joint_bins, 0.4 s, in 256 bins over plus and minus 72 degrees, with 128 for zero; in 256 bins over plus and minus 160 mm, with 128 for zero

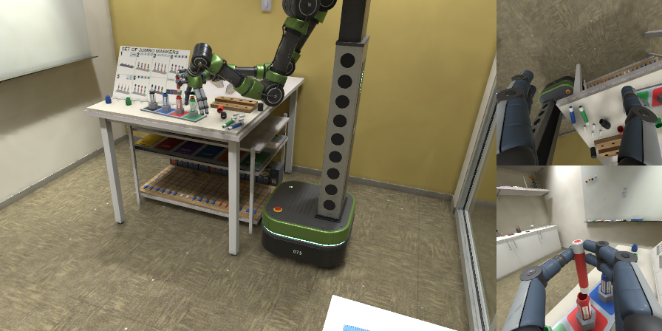R joints -29 22 70 92 -52 0, 658 235 967, 75 66 4, 66 -75 -3, 12, tips 0 -15 145, 12 14 147, -12 15 146. L joints 43 13 114 41 -108 126, 451 470 906, 0 0 -100, 86 -52 0, 126, tips 0 75 146, 12 -74 147, -12 -74 147. Torso joints 571. Base. Camera -328 1892 1437, 31 -84 -45, -93 -36 2

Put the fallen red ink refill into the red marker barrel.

128 129 125 129 126 126 0 128 128 128 128 128 128 128 128 128 128 128 128 129 129 128 255 128 128 128 128 128 128 128 128 128 128 128 128 128
